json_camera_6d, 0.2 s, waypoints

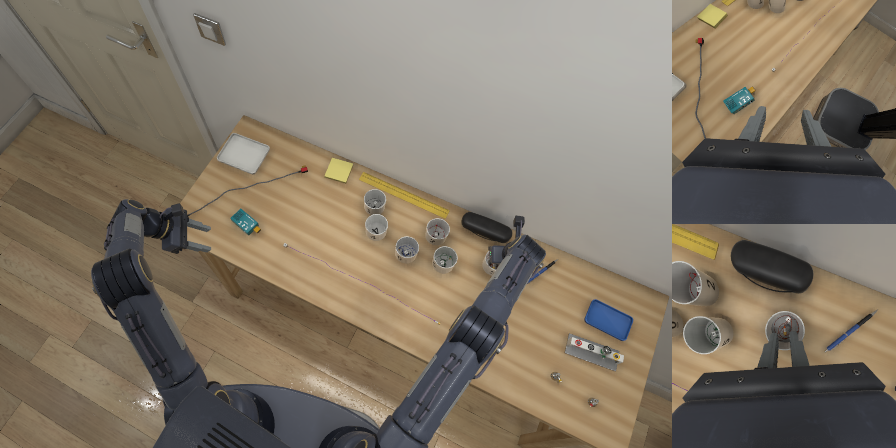R 473 94 1484, 5 11 99, 100 2 -5, 16. L -359 40 1427, 66 25 71, 12 89 -43, 51. Camera 1502, -4 -42 -91
{"right": {"position": [0.473, 0.094, 1.484], "rotation": [0.023, -0.994, 0.107, 0.999, 0.018, -0.048], "gripper": 0.016}, "left": {"position": [-0.359, 0.040, 1.427], "rotation": [0.742, -0.369, -0.560, 0.120, 0.894, -0.432], "gripper": 0.051}}

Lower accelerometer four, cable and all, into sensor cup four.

{"right": {"position": [0.468, 0.100, 1.442], "rotation": [-0.068, -0.995, 0.070, 0.998, -0.067, 0.016], "gripper": 0.016}, "left": {"position": [-0.322, 0.037, 1.457], "rotation": [0.743, -0.360, -0.564, 0.109, 0.896, -0.430], "gripper": 0.024}}
